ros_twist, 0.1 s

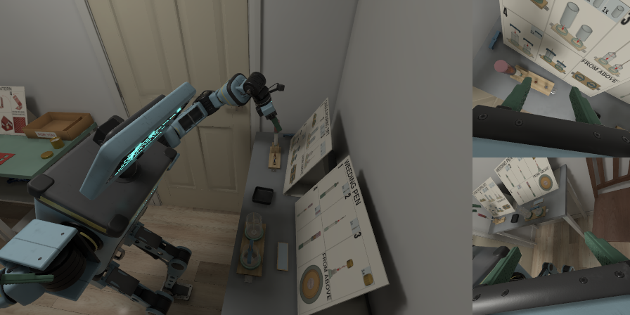R 218 -377 325, 61 49 -62, 29 -87 -40, 110. L 540 480 234, 44 15 -89, 32 -95 0, 66. Base. Camera 615 -440 782, -22 75 -62, 97 24 -5

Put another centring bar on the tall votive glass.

right_twist: {linear: {x: 0.000, y: 0.000, z: 0.000}, angular: {x: 0.00, y: 0.00, z: 0.00}}
right_gripper: {position: 0.110}
left_twist: {linear: {x: 0.018, y: 0.239, z: 0.009}, angular: {x: 0.02, y: -0.03, z: 0.10}}
left_gripper: {position: 0.066}
cmd_vel: {linear: {x: 0.000, y: 0.000}, angular: {z: 0.00}}
